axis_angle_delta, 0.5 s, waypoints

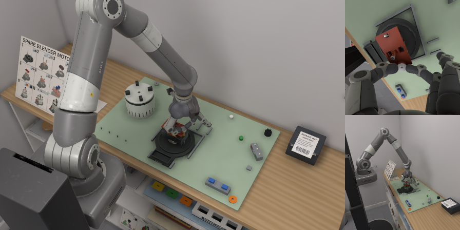R 509 -120 121, 0 0 -100, 84 -55 0, 16, tips 0 -22 157, 30 95 176, 0 18 159, -30 102 174. Base. Camera -338 -505 1197, 61 31 -73, 43 -90 -2

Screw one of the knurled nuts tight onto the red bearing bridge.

position: 0.0 0.0 -0.2; rotation: 0.01 0.00 -1.00 32.7; gripper: 0.2; thumb: 0.0 1.2 -0.6; index: 0.0 -0.1 0.0; middle: 0.0 -2.0 -1.1; ring: 0.0 0.6 -0.4
base: 0.0 0.0 0.0
